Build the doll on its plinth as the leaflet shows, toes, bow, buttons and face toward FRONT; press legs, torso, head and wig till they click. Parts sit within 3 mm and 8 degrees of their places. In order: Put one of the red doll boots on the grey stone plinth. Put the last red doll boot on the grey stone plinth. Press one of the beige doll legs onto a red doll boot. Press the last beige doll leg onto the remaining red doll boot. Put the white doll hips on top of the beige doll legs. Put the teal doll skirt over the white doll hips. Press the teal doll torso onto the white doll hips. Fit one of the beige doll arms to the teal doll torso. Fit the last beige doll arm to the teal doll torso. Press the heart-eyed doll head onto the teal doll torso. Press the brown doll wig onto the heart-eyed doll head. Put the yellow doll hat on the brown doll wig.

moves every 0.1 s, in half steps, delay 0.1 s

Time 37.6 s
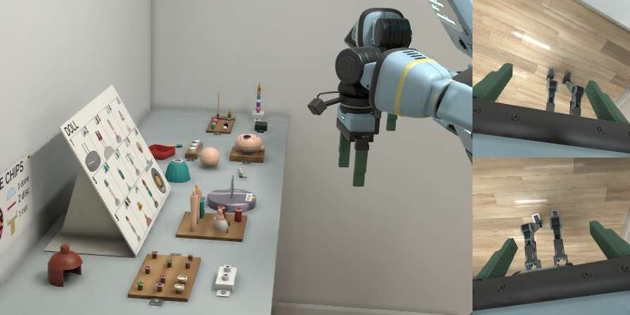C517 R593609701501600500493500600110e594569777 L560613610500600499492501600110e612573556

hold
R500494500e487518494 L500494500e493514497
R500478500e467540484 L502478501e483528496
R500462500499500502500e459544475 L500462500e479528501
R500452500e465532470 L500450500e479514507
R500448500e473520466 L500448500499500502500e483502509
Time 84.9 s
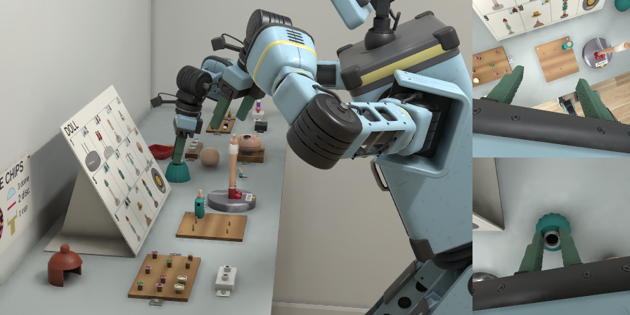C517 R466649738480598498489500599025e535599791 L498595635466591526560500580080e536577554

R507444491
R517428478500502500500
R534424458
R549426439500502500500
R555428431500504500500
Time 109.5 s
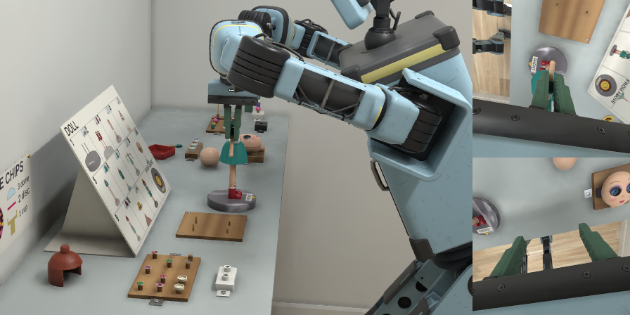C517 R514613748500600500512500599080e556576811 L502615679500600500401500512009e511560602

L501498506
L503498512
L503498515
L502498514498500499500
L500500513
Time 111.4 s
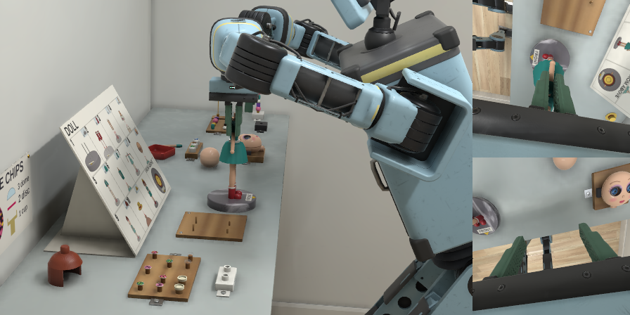C517 R514613748500600500512500599080e556576811 L503615684500600499401500512009e510560608

L500500503
hold
hold
hold
L500500500500500500510
L500500500500500500508
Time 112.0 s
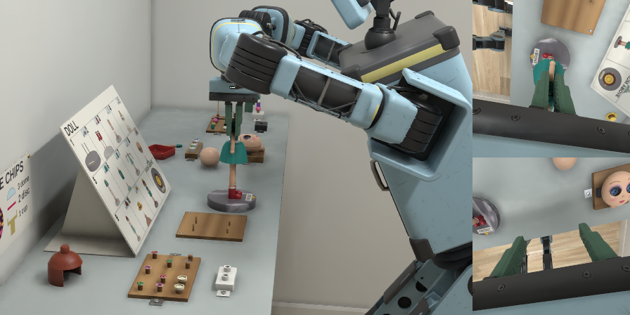C517 R514613748500600500512500599080e556576811 L503615685500600499401500512009e510560609

hold
hold
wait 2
R491506511497514500460 L500484500
R480512522496530499460 L498464499500500500540
R464520538493548499460 L499442489500506500540
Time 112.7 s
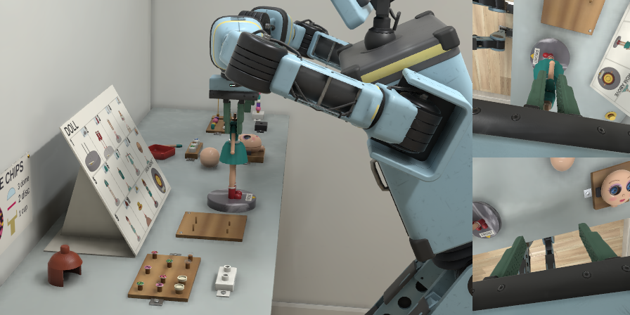C517 R513614750500600499519501598072e556577812 L503613684500600499401500512017e510559609

R453526552490566500460 L500432472500518500540e517470475
R444530563487580500474 L498442435502538501540e519484441
R439534567486586499500 L497458401502558501532e521504409
R435534566486588499500 L496468384500566500500e526518398
R436536567487588500500 L495472381500568500500e532522403
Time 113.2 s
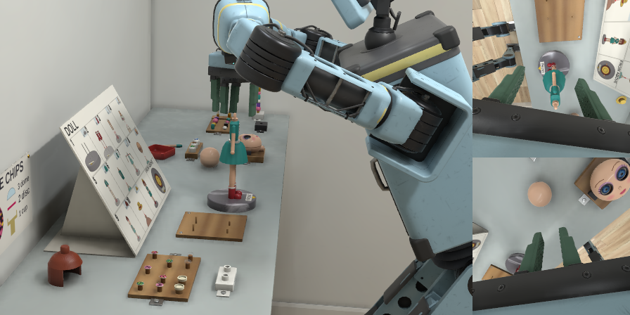C517 R499622766497599488578510562024e562582816 L502598668499600500411499545080e515555596

R437534570487586500500 L497472382500570500500e537522409
R437532570486586499500 L499472386498568499500e543518414
R435532568486588499500 L499482399498560499500e546510427
R435536571487588500500 L498498416500550500500e541514438
R435534571487588500500 L499516450500530500500e526516462
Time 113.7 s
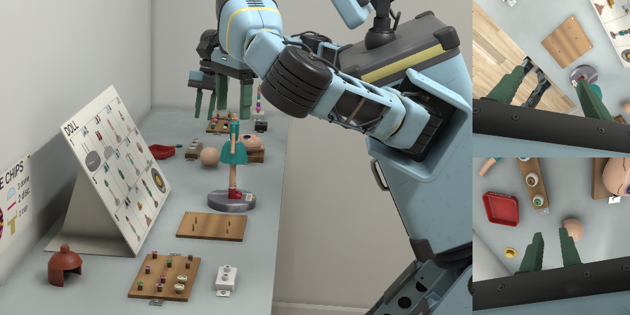C517 R481632785486597483598511481024e563586817 L501592638500600500452500588080e525560571

R434536573487588500500 L499528482
R433536572487586500500 L500520497497502500500
R434534570487586500500e466506478
R443536559490574500500 L500500500500500500500
R451538545492558501500
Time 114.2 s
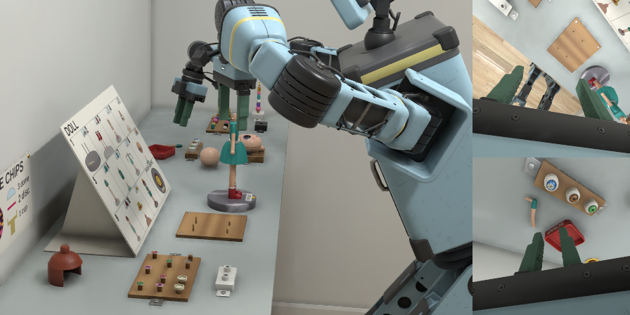C517 R464642806474596488552503415024e557590813 L501596633500600500461500592080e529563565

R464540523494534501500 L500502500
R479534504499512502500
R491520498502502501500
hold
R500500497500500500500
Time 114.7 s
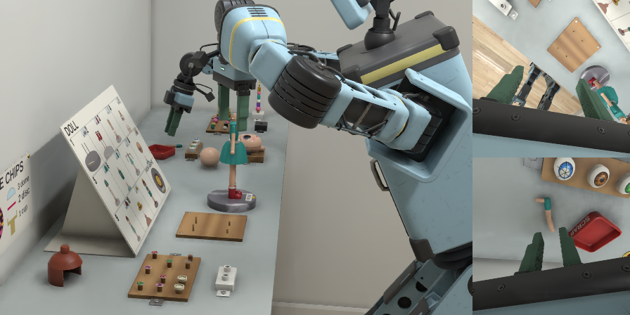C517 R458650811472596491532500405024e550593808 L501596633500600500461500592080e529563565

hold
R498502499
R496512499
R493524497
R490532497499500502500
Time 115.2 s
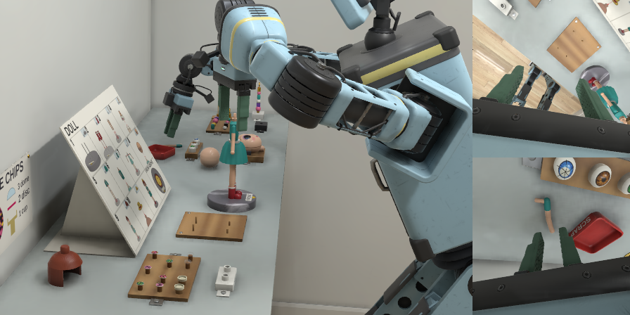C517 R457652810472596491532500405024e550594808 L501596633500600500461500592080e529563565

R490536497
R491532498499500502500
R493522497
R496512499
hold
